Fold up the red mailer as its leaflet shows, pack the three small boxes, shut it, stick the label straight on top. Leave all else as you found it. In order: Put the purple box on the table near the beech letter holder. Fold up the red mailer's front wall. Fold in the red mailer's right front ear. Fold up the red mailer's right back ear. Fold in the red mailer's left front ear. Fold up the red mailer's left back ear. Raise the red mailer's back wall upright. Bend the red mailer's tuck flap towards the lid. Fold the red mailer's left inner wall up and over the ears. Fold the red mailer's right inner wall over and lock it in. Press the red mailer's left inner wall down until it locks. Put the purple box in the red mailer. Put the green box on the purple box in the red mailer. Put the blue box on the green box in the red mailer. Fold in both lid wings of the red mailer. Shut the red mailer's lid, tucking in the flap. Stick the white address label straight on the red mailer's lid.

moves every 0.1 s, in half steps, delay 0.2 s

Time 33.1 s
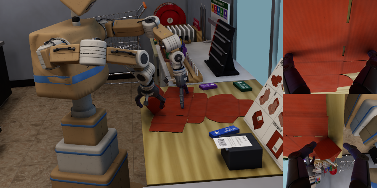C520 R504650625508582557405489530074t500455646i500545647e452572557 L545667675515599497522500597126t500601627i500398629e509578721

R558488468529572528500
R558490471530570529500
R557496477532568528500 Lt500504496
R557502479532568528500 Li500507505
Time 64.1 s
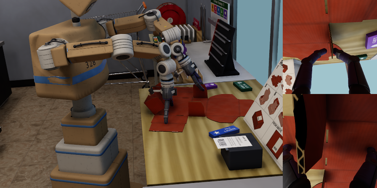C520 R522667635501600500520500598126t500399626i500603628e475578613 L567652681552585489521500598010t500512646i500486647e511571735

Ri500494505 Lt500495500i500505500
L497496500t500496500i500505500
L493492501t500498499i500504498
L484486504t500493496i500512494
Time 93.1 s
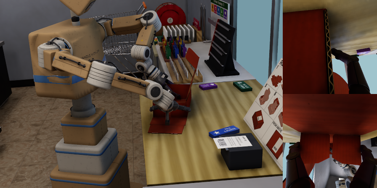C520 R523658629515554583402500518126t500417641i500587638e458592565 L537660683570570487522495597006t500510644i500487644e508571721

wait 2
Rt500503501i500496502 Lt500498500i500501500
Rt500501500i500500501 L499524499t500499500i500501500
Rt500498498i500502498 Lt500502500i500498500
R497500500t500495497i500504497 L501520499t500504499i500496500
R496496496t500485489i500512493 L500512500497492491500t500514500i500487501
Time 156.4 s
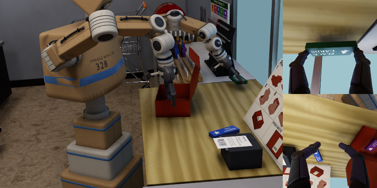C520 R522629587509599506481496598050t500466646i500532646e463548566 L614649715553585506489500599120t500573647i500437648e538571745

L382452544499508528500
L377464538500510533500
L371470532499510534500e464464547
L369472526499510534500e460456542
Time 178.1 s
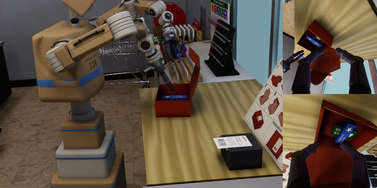C520 R523630633536591520471490595055t500464646i500536646e475553568 L543620711512580441580528553029t500523646i500477647e484557776

R551470406524454488500 L547490497488522490500
R557468406526454484500 L521492499495510494500
R555470413528456483500
R555470418526458484500
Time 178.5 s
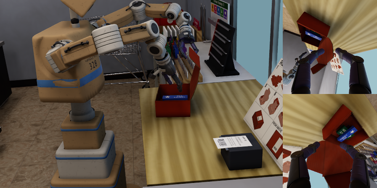C520 R532624614528584546442477578055t500464646i500536646e465560549 L557618710503572430591527531029t500523646i500477647e491561765

R542478436520468487500
R530482459513478491500
R512490481506490495500
hold
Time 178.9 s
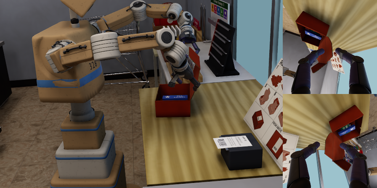C520 R542619599521572566421473556055t500464646i500536646e467563551 L557618710503571430591527531029t500523646i500477647e492561765

hold
R497496503500500500500
hold
hold
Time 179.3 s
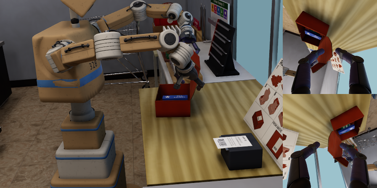C520 R543618598521571567419473553055t500464646i500536646e468563551 L557618710503571430591527531029t500523646i500477647e491561765

hold
hold
R494498503
L494496503
hold
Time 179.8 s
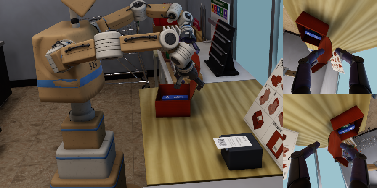C520 R543618598520571567419473553055t500464646i500536646e468563551 L557618710503571430591527531029t500523646i500477647e491561765

hold
hold
R508500512500502500500t500512500i500488500 L505502487
R519504523 L512506472500498500500
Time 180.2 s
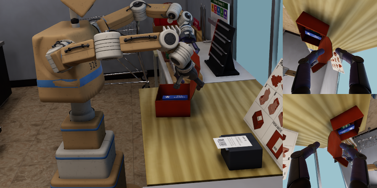C520 R543618598520571567419473553055t500464646i500536646e468563551 L557618711503571430591527531029t500523646i500477647e491561765

R528506539499504501500t500510500i500489500 L519508455501496501500
R529506549t500508498i500488498 L516508447501496501500
R521504555t500501500i500498500 L506504445
R509500551t500509498i500488497 L498500450500498500500
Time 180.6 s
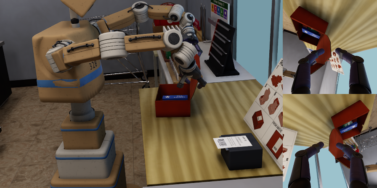C520 R549620605521572567421473554030t500477646i500523646e473564557 L561620702504572430590527533029t500523646i500477647e495563758

R501496540t500498501i500503501 L493496463
R499496525 L494496476
R498498513i500506502 L495498488
R498498504
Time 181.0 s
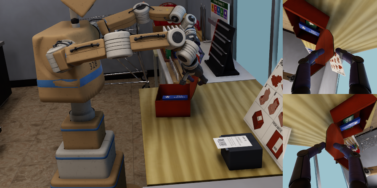C520 R550620613521572567421473554025t500478646i500520646e476565561 L561620694504572431590527534029t500523646i500477647e496563754

hold
hold
Rt500505500i500495500 Lt500495500i500505500
hold
Rt500505500i500495500 Lt500494500i500505500
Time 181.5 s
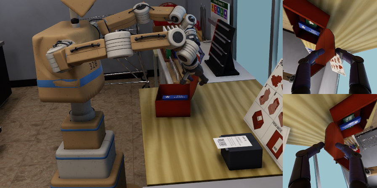C520 R551620614521572567421473554029t500477646i500523647e476565561 L561620694504572430590527534029t500523646i500477647e496564754

Rt500505500i500495500 Lt500495500i500505500
Rt500505500i500495500 Lt500495500i500505500
Rt500505500i500495500 Lt500495500i500505500
Rt500505500i500495500 Lt500494500i500505500
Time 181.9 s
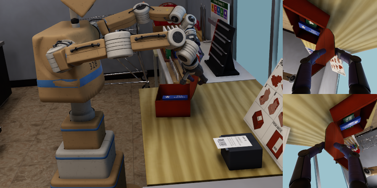C520 R551620614521571567421473554016t500484646i500516647e476565561 L561620694504572430590527534016t500516646i500483647e496564754

Rt500505500i500495500 Lt500494500i500505500
Rt500505500i500495500 Lt500494500i500505500
Rt500505500i500495500 Lt500494500i500505500
Rt500501500i500499500 Lt500496498i500505498
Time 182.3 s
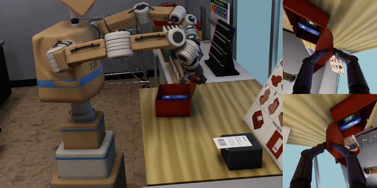C520 R551620614521571567421473555005t500489646i500511647e476565561 L561620694504572430590527534004t500510646i500489647e496564754

Rt500507497i500489495 Lt500490494i500515492
Rt500514493i500479489 Lt500484490i500525485
Rt500519489i500472483 Lt500481490i500527484
R494496503500502500500i500474485 L494496500500498500500
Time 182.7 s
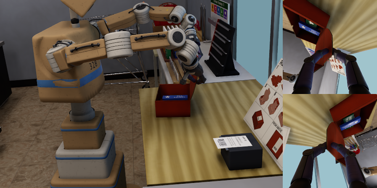C520 R551620614521571567421473554001t500491646i500509647e476565561 L560620694504572430590527534000t500507646i500491646e496564754

R487496504496512501500t500518490i500473484 L489494500503488497500
R478492509492524500500i500473485 L477492496507476496500t500483491
R464490520486542499500t500517491 L459488491513458496500
R452486531482556498500e470480468 L443486482517444495500e468472554
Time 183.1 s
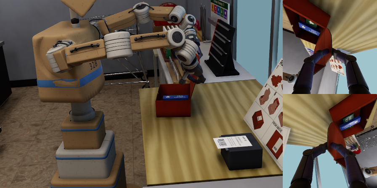C520 R550620614524573564424473559000t500493645i500508646e473564557 L560620694509573432588526539000t500506645i500492646e494562760

R442488546478566494500 L430488469520434489500
R437494559476568489500 L425492458519432485500
R434506567477564484500 L421506453518436478500
R430520568477556475500e550442633 L417518452517444471500
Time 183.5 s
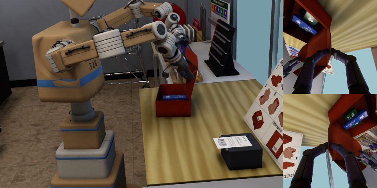C520 R541618620548579539453485587000t500493645i500506646e470558555 L549618690537579451566514573000t500506645i500492645e488555767

R426538555476532471500e540438654 L416536466518468467500
R424552541471510469500e522440673 L417552479521490464500e512474355
R430564522464488473500e508460676 L427562495527510464500e501482351
R443562506460478477500e498488668 L443562504531522469500e487490351
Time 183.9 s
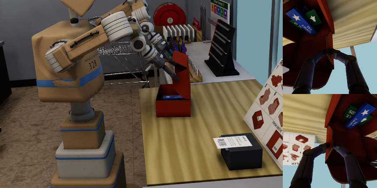C520 R527623631570571507483507598000t500494645i500507646e477546584 L533623684566572476541493591000t500505645i500492646e491547743

R460548499465476486500e496508624 L462548506531524477500e480496379
R475532499473482492500e499518575 L476530506526518487500e484506422
R484516501485490498500e502514531 L486516502516510493500e496506463
hold
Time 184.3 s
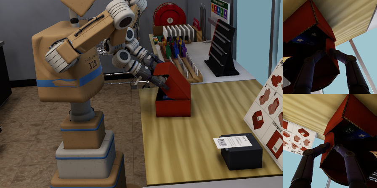C520 R518633631580561501473533591000t500493645i500508647e476545611 L524633685577560479548467581000t500506645i500491646e488545718

hold
hold
Lt500492496i500515493
L492500497t500501500i500501500
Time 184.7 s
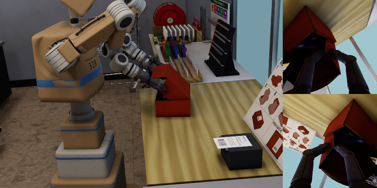C520 R517634631580559501472537589000t500493645i500508647e476546613 L524634685578559480549463579000t500506645i500491646e488546716

L490498498504502504500t500502500i500498500
Ri500472483 L487492501508504506500t500503500i500496500
L480476508517512512500t500510500i500489499
L472462517523524519500t500513500i500487499
L476464530520538525500t500512500i500492500e495472680
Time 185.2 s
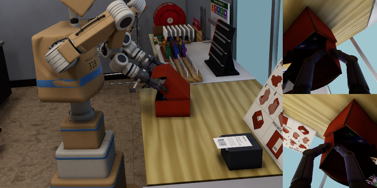C520 R517634631580559501472537589000t500493645i500508647e476546613 L522634685576562480552461576006t500511646i500488647e487543721

L486472541513550529500t500505500e489510726
L494480541505548526500
L499484534501540521500t500498500
L499492520499524514500
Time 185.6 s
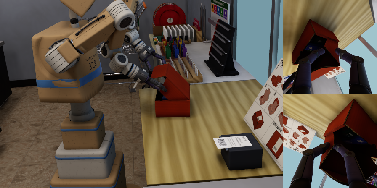C520 R517634631580559501472537589000t500493645i500508647e476546613 L518627691557577471576464553028t500523646i500478646e484542759

L498496504500510506500
hold
Rt500516492i500472482
hold
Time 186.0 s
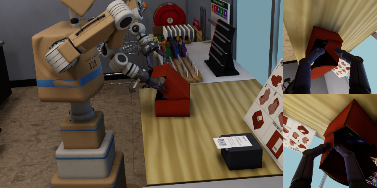C520 R517634632580559501472537589000t500493645i500508647e476546613 L518626695546581463586470541026t500521646i500479647e482546770

hold
L499498499
L500498497
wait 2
L501488501501508507500t500503500i500498500
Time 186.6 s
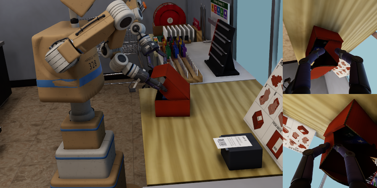C520 R517634632580560501472537589000t500493645i500508647e476546613 L518626695546581463586470542026t500521646i500479647e482546769

L505478506499518517500t500515500i500486500
L511462512500534530500t500522500i500479500
L514450515500546541500t500518500
L515442513500552547500
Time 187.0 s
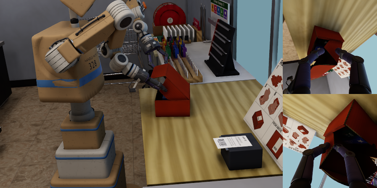C520 R517634632580560501472537589000t500493645i500508647e476546613 L519624695535584459591478534041t500530646i500472647e480548775

L515444505498552548500
L512456481500542541500i500498500
L512472451500530533500
Rt500515493i500471481 L508490421502516520500
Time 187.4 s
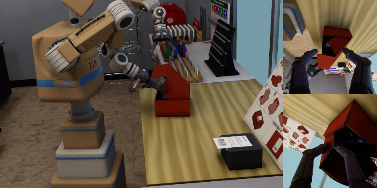C520 R517634632580560501472537589000t500493645i500508647e476546613 L522613697491588454600509499069t500543646i500458647e484545764

L508502403501506513500
L505510394503500509500
L505512397503498509500
L502514411501500507500
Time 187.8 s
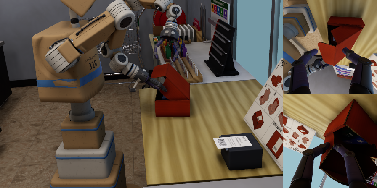C520 R517634632580560501472537589000t500493645i500508647e476546614 L523612681474586457597524488069t500543646i500457647e491546741

L497520432501500504500
L490528460
L488530484500498497500
L489524500499498496500
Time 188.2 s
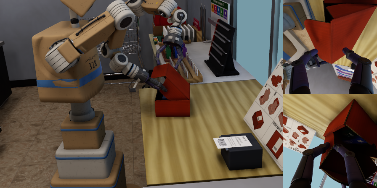C520 R517634632580560501472537589000t500493645i500508647e476546614 L524616664469586459595528489069t500543646i500457647e493551726

L490516501
L493510501499500499500
hold
hold
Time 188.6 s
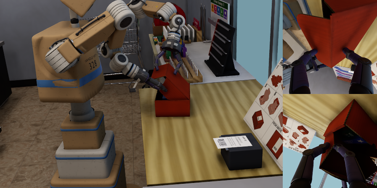C520 R517634632580560501472537589000t500493645i500508647e476546613 L522621663471586458596527489070t500544646i500457647e494553730

hold
Rt500507497i500484492 L497498500
Rt500501500i500499500
R494498500496498504500t500498500i500502500e499494490 Lt500500501
R490494498493496507500t500496500i500504500e493480484 L496500501
R479478495487486515500t500489500i500511499e486462444
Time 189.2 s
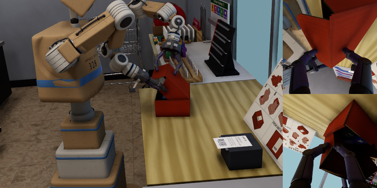C520 R517634632580560501471537588000t500492645i500509647e476545613 L522621663472586458596526489070t500543646i500457647e494553730

R468464489482474522500t500486501i500512499
R468462475485460528500t500491501i500511499 Lt500501500
R477470461493450531500i500505499 L496502498501500499500
R493476446503448527500i500499500 L492508500500500494500
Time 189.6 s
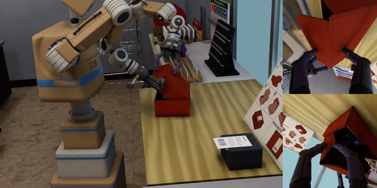C520 R512630630572569505456541580023t500480646i500520647e472537594 L522621663472586457596526489070t500543647i500457647e494553730

R507480434509448522500 L487514501499500487500
R521482423512450516500 L479522503498500477500
R533482412514452509500 L474528505497500470500t500502500e499500555
R542482401517456503500 L474528505495500469500
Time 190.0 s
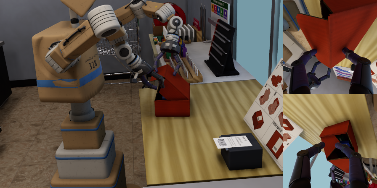C520 R512626619553580529424529559026t500479646i500521647e458551547 L521623663477588457597520489069t500542646i500456647e495553736

R543484400518458502500 L480520505498500477500t500503500
R540484411515462502500e478524479 L487512504499500487500i500501500
R529486435511472500500
R517490462506484500500 L497500503499500499500i500501500
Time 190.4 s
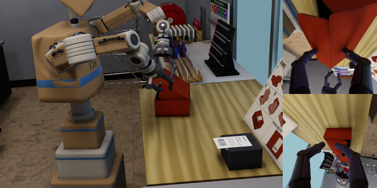C520 R520623600537576553409520536025t500479646i500520647e446562534 L517628664494590456599501489071t500544646i500456647e494553744

hold
R500496500499498499500
hold
R497496503 L499500501i500501500
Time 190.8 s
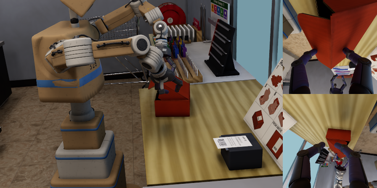C520 R523621593531574560405518527025t500479646i500520647e446562534 L517629664496589455599499489071t500544646i500457647e494553744

L499500501499500499500
L499502501499500493500t500494500i500510500
L499504501499500487500
L500508500498500477500t500494499i500510499
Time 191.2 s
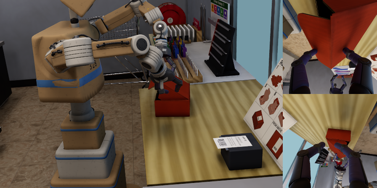C520 R523621593531574559405519526025t500479646i500520647e446562534 L517629663497589455599497489069t500543646i500457647e494553745

L501510501497500473500t500493499i500508499
L500510503497500470500t500493500i500508499
L500510503495502469500t500493500i500508499
L501510501495502469500t500494500i500508499
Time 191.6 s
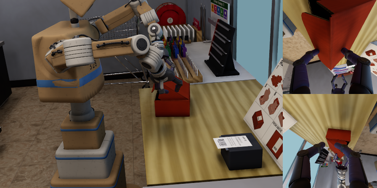C520 R523621593531574559405519526025t500479646i500520647e446562534 L518631663513587453597480489057t500538645i500464646e493552747

L501510501497500470500t500494499i500509499
L501508501497500473500t500494499i500509499
L501506501498500480500
L500504503499500487500t500495500i500507500
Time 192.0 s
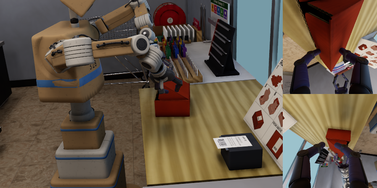C520 R523621593532574559405519526025t500479646i500520647e446562534 L519633663531582451591460490047t500533645i500469646e494553748

L500502503t500495500i500507499
L500502503500500497500
Lt500494499i500507499
hold
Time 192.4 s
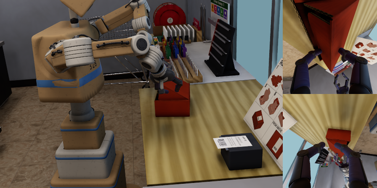C520 R523621593532574559405519526025t500479646i500520647e446562534 L519633663535580451589455490044t500531645i500470646e494553748

hold
L497504503500500497500t500496500
L494510503499500493500
L490518504499500487500
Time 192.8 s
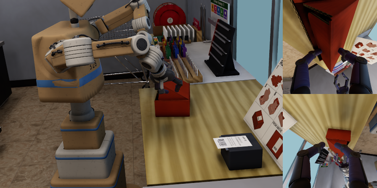C520 R523621593531574559405519526025t500479646i500520647e446562534 L519633663536579451588454490043t500530645i500471646e494554748

L487522504499500484500
L490520504498500486500
L493514504499500490500t500495499
L494508503500500494500
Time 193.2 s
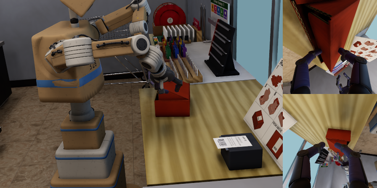C520 R523621593531574559405519526025t500479646i500520647e446562534 L517637663544575450583445491044t500531646i500471646e495556746

hold
hold
hold
L497496503502500514500t500497499i500504499e497494506
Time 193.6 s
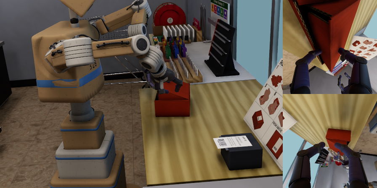C520 R523621593531574559405519526025t500479646i500520647e446562534 L517638663546573450581443491044t500531646i500470646e496557745

L497492503503502530500t500499500i500500501
L494486503505502553500t500502500i500498500
L491484505507502570500t500503500i500498499
L487486504509504571500t500510500i500491499e502500490
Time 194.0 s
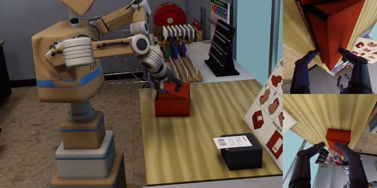C520 R523621593532574559405519526025t500479646i500520647e446562534 L516637664530582451591460489048t500533646i500468647e495556748

L486496502506504560500t500509500
L486514502504502540500t500507500
L484532504502500520500t500504500
L486540505
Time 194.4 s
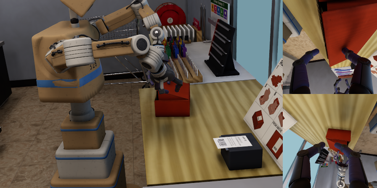C520 R523621593532574559405519526025t500479646i500520647e446562534 L513636664493589455599501487066t500543646i500460646e496557745

L488536505
L493508507t500499500
L497476511
L513448526t500496500
